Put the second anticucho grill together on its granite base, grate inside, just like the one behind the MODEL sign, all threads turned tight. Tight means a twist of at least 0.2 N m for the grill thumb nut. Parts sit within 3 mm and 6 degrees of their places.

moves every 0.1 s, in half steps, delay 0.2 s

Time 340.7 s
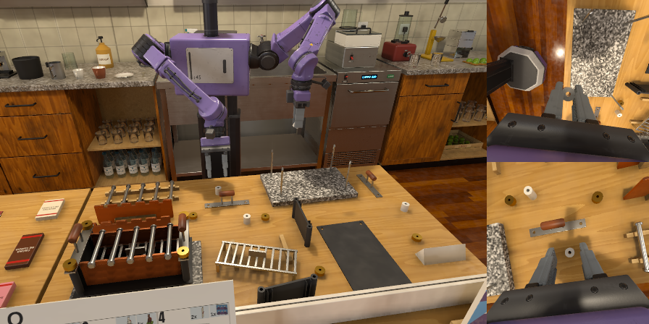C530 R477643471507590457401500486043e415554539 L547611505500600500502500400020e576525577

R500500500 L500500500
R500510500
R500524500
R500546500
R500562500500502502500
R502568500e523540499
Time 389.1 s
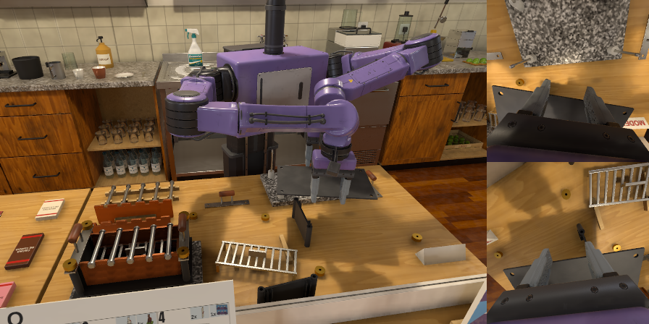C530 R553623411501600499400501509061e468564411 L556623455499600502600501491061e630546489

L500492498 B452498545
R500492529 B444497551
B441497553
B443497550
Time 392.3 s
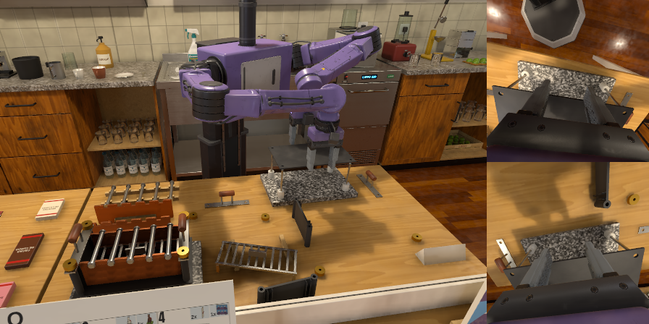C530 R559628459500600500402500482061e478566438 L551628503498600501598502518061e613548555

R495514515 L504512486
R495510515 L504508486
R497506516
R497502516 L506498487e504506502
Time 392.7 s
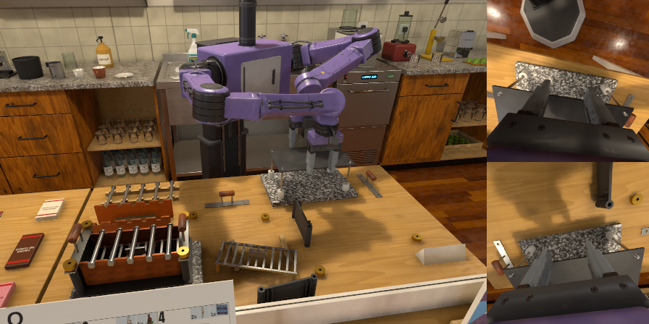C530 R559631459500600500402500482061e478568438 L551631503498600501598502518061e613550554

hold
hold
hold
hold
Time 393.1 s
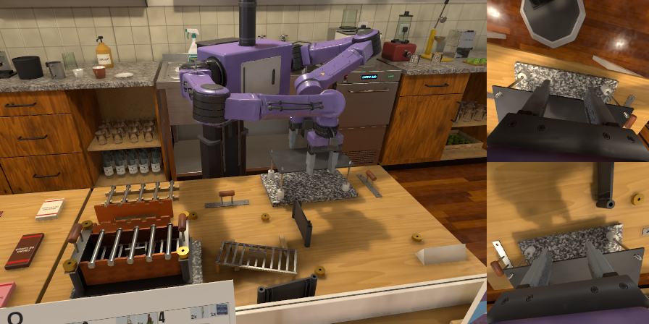C530 R559632459500600500402500482061e479568438 L551632503498600501598502518061e613551553

R494506517 L503502488
R494514517 L503510488
R495530515 L503526488
R495542515 L504536486
R495552515 L504546486e499528487
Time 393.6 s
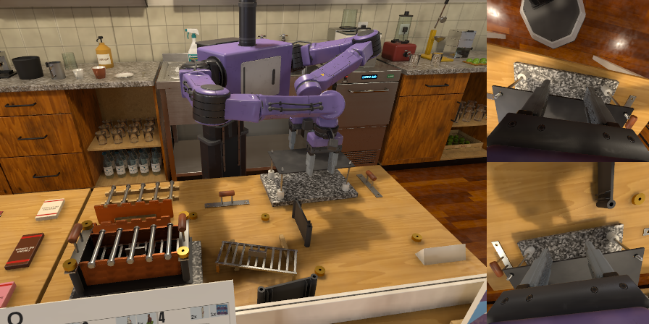C530 R559633459500600500402500482061e479570438 L551633503498600501598502518061e613552553

R495554515 L504550486e501532487
R495554515 L506550487e498530486
R495550515 L505546489e499528488
R495540515 L503536488e500524491
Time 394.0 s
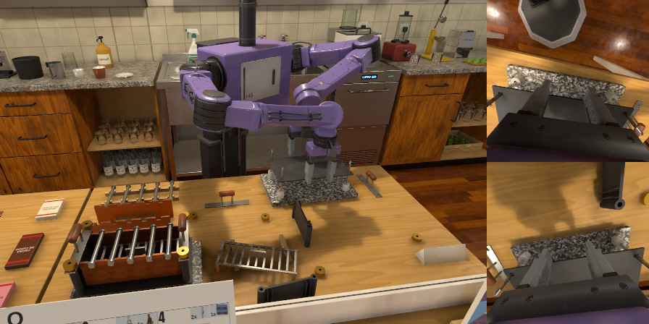C530 R559641459500600500402500482061e479573438 L551641503498600501598502518061e613556551

R495530515 L503526488
R495518515 L504516486
R496510514 L505508489
R497504512 L504502491
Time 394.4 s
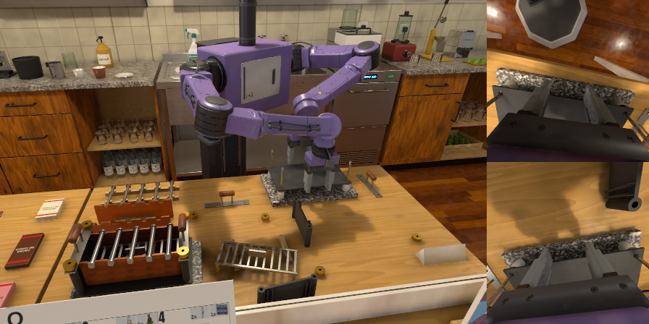C530 R559649459500600500402500482061e479577438 L551649503498600501598502518061e613561549

R498502510504498502500 L504498495497500497500
R498504504502498501500 L504498502
R500504496 L503498508
R501504492500500500500 L501498512
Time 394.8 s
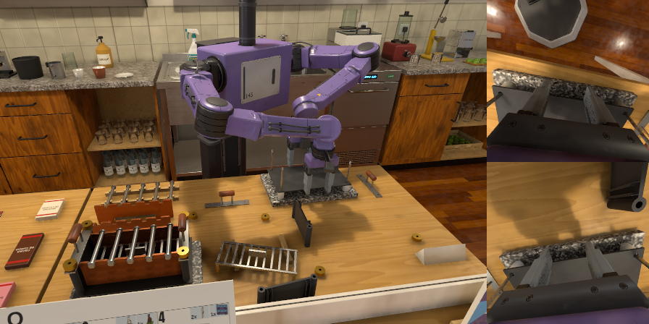C530 R559650459500600500402500482061e480577438 L551650503499600501598501518061e613562549

R502500490 L500498511
R501498494498500499500 L499500508
hold
hold
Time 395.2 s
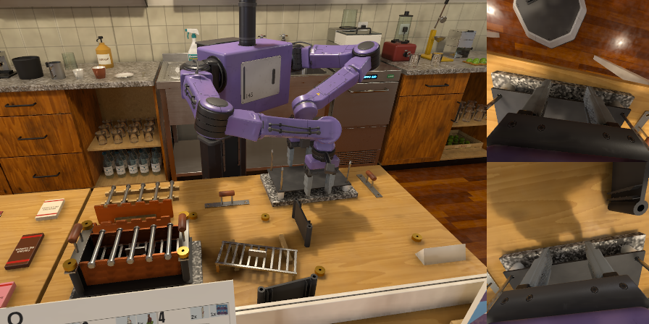C530 R559651458500600500402500482060e480578438 L551650505500600500598500518060e613561550

R500500500
hold
R500498500 L500496500
R500486500 L500486500500502500500
R497470497500500500470 L504472502
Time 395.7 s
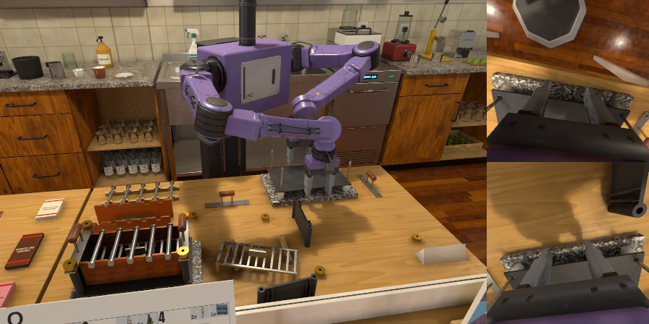C530 R559650458500600500402500482060e480577438 L551650505500600500598500518060e613561550

R488448479 L519452511500508500500e514476533
R476434456500502500500 L539438524500516500500e526472560
R459432425 L567434541502528501500e539474594
R445436403 L587438555502536501500e545484623
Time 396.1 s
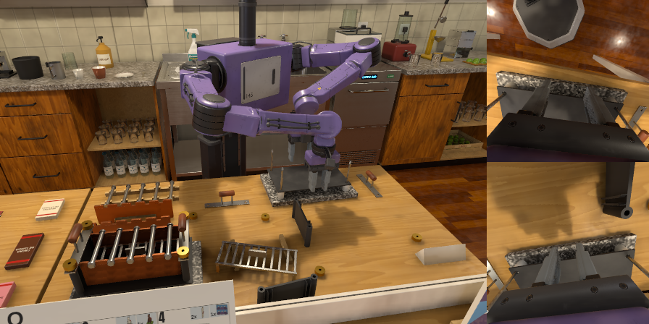C530 R557643454500600499402500482030e476573437 L554643506500600500599500513060e616557555

R437444386500502500500 L603444564503542499500e543496644
R435452385500504500500 L610448567501546498500e532506657
R442472399 L611450570501548498500e518514659
R455492420 L611450570503548499500e505520656
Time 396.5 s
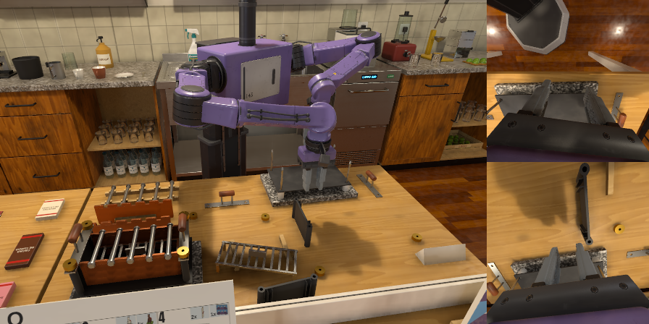C530 R549633438501600500401501483030e467569435 L568633515499600500600501493060e622555572

R472510450 L613450571503546499500
R487518475 L614450569503546499500
R495514491 L614450569503546499500
R499508497 L613450571503548499500
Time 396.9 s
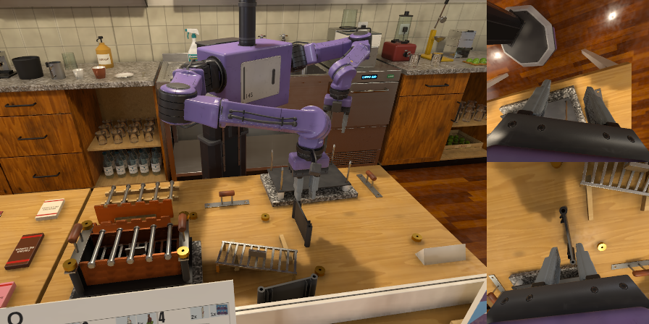C530 R541633425501600500401501484030e458567435 L591623529499600499592500461060e622560607

L609452569503546499500
L603456564503542499500
L581466550503534499500
L559476535501524498500
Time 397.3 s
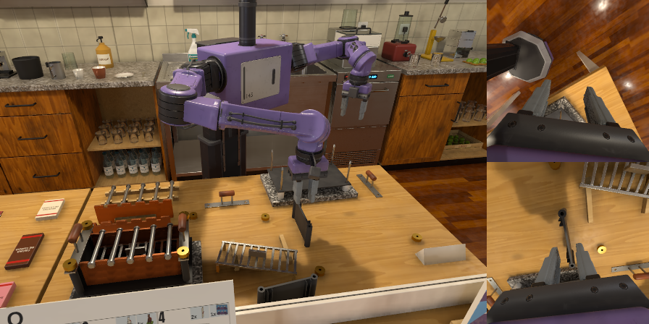C530 R541633425501600500401501484030e458568435 L610614541499600500578500437060e616566624

L533486519501514498500
hold
hold
hold
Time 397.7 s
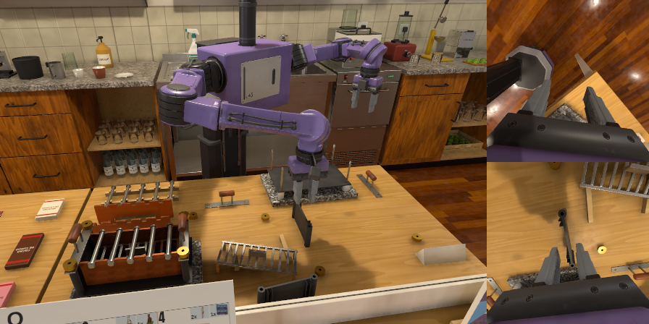C530 R541634425501600500401500485030e458568435 L617611545500600500570500429060e613568628

R500510500
R499522502502502501500
R499546502
R499562502
R499568502499502502500
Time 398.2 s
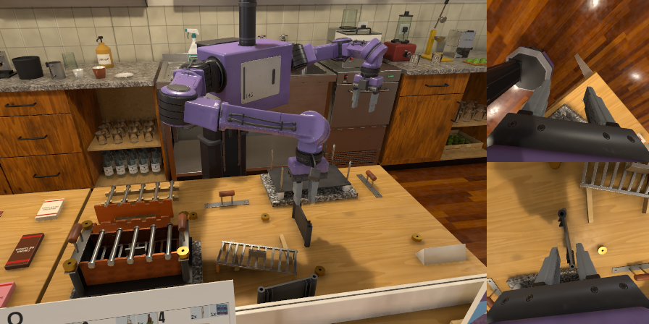C530 R541636425500600500401500485030e458569435 L618611545500600500570500429060e613568628

R499560502
R501542503
R500526500
hold
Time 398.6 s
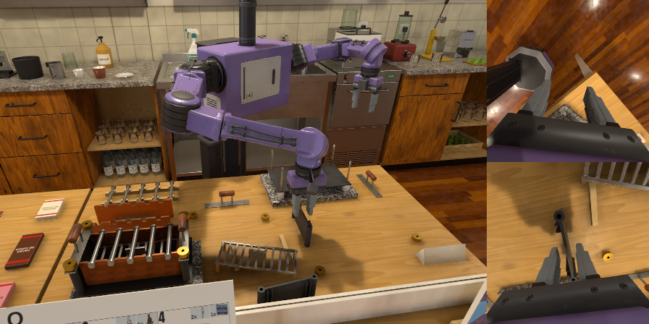C530 R541646425499600500401499486030e460573435 L618611545500600500570500429060e613568628

hold
R500500500
R500500500500500500470
hold
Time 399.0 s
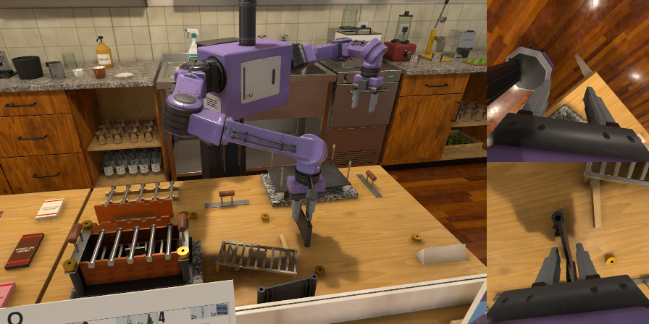C530 R541650425499600500401499486030e460574435 L618611545500600500570500429060e613568628

hold
hold
hold
hold
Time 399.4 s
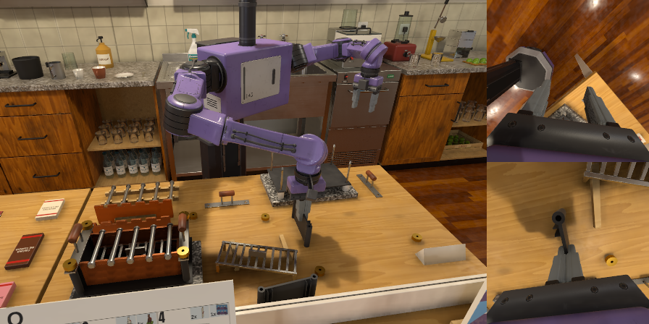C530 R541650425499600500401499486004e460574435 L618611545500600500570500429060e613568628

R495486502500502500500 L515506496500494500470
R489466504500504500500 L535514491500486500500
R472434509500512500500 L566528484500472500500
R451406517500520500500 L593540478500460500500
R429388525500530500500e413464509 L614550475500452500500
